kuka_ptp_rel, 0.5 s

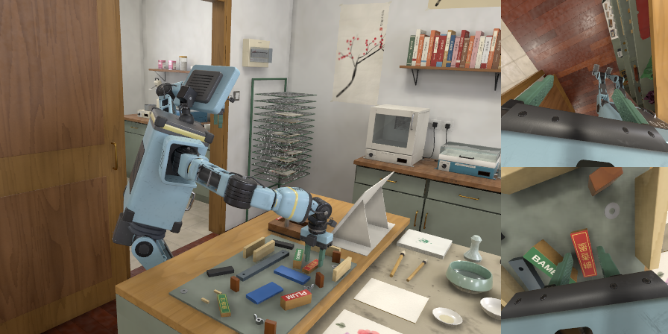R joints 99 70 -95 76 90 -75 -28, 476 -555 35, 0 0 -100, 55 -83 -1, 46. L joints 28 124 20 117 134 -97 33, 305 373 402, 0 0 -100, 0 -100 0, 110. Torso joints 464. Base. Camera -164 -1739 742, 29 92 -26, 96 -29 4

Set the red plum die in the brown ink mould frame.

R: PTP_REL {A1 -1.14, A2 -0.47, A3 -0.12, A4 -0.67, A5 0.02, A6 1.25, A7 -0.18}
